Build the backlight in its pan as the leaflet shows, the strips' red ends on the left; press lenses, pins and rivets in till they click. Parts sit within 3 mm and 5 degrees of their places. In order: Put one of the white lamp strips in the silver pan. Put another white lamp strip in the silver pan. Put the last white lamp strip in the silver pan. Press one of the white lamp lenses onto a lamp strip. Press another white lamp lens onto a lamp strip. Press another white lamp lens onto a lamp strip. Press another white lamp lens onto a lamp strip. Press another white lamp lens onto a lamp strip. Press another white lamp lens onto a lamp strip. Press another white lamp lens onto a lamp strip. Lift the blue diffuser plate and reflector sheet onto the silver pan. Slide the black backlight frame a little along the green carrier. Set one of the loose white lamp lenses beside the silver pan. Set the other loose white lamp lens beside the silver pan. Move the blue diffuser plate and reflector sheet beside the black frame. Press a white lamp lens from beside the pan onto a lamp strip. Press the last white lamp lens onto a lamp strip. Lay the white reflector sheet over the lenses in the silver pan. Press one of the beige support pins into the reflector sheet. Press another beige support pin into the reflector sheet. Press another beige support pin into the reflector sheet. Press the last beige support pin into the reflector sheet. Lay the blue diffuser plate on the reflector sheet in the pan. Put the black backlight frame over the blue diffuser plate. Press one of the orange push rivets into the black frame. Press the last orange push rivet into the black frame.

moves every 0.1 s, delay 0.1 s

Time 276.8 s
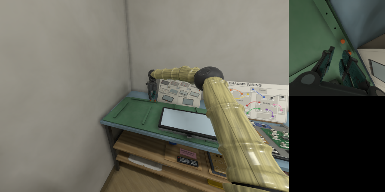C527 R514612467500600499592500539026e569533360 E492527

R490506531501513500500
R494504522501509500500
R498502511501505499500
R499500503
hold
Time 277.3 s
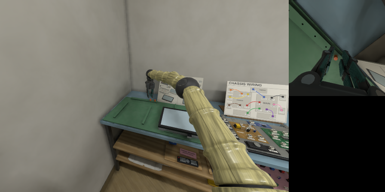C527 R510614479500600499597500522026e550547366 E492527

R500500500501500500500
R500500500
hold
hold
hold
R501507499
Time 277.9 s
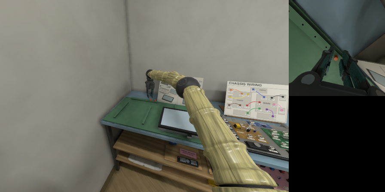C527 R510614479500600500597500522026e551546366 E492527

R502515499
R502518500
R500515500
R500507499
R500501499
